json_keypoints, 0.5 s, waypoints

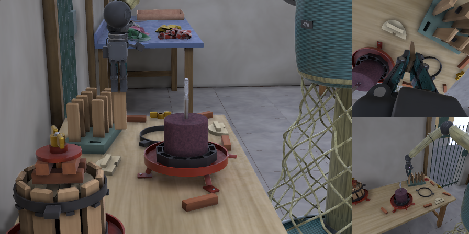R 850 -134 966, 1 0 -100, -41 -91 0, 13. Base. Camera 1421 1436 1363, -42 -86 -29, -90 44 0
{"arm": {"points": [848.7, -133.9, 1086.1, 856.4, -119.0, 966.1, 842.9, -149.3, 966.0]}, "base": [0.0, 0.0, 0.000]}

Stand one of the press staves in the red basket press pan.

{"arm": {"points": [726.2, 20.4, 1117.4, 728.0, 30.4, 997.4, 726.2, 10.4, 997.4]}, "base": [0.2, 0.0, 0.000]}
